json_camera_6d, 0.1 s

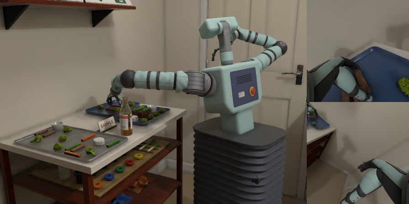R 427 -274 1971, 2 97 25, -67 -17 72, 81, tips 13 -10 103, 18 89 104, 3 90 105. L -234 17 1889, 22 82 52, 83 12 -55, 70, tips 12 4 104, 20 -79 105, 5 -79 105. Base. Camera 508, -2 -97 -25
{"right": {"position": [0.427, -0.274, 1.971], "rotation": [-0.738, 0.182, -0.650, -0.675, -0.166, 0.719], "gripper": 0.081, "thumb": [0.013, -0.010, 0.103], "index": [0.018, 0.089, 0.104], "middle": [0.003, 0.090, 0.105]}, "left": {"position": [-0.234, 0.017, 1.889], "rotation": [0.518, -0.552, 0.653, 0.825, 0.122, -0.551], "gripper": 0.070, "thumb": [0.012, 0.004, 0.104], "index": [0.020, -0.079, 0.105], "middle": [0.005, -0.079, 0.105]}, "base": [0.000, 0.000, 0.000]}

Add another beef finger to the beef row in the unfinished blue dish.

{"right": {"position": [0.428, -0.274, 1.971], "rotation": [-0.738, 0.182, -0.650, -0.675, -0.168, 0.719], "gripper": 0.081, "thumb": [0.013, -0.010, 0.103], "index": [0.018, 0.089, 0.104], "middle": [0.003, 0.090, 0.105]}, "left": {"position": [-0.234, 0.024, 1.891], "rotation": [0.519, -0.551, 0.653, 0.825, 0.123, -0.551], "gripper": 0.056, "thumb": [0.012, 0.001, 0.105], "index": [0.019, -0.075, 0.105], "middle": [0.005, -0.078, 0.105]}, "base": [0.000, 0.000, 0.000]}
